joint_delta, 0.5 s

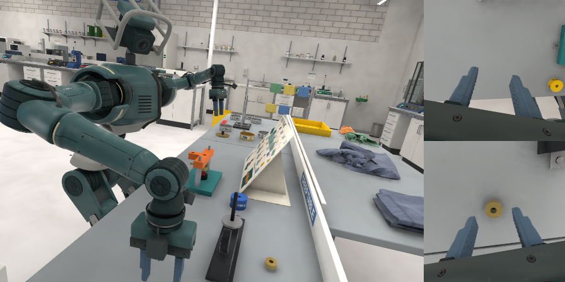R joints 106 77 -123 80 -83 74 -92, 428 -538 52, 0 0 -100, 100 7 0, 52. L joints 134 84 -110 129 -77 97 31, 336 329 234, 16 -5 -99, -25 -97 0, 48. Torso joints 351. Base. Camera 571 -902 448, -19 94 -28, 97 23 11

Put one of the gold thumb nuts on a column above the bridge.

R442481492479512436489500
